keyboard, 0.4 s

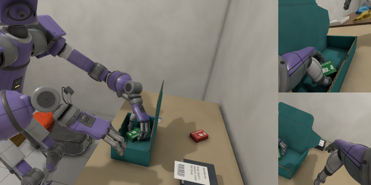R -72 415 452, 25 95 18, 94 -20 -26, 96, tips 15 -12 123, 21 106 124, 4 106 125, -13 107 122. L 26 569 696, -19 95 -26, -67 7 74, 54, tips 15 -11 124, 21 -80 125, 4 -80 125, -12 -81 122. Base. Camera 591, 4 45 89, 100 -8 0

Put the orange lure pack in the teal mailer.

L> d1 r62 z6 thumb 0 -2 0
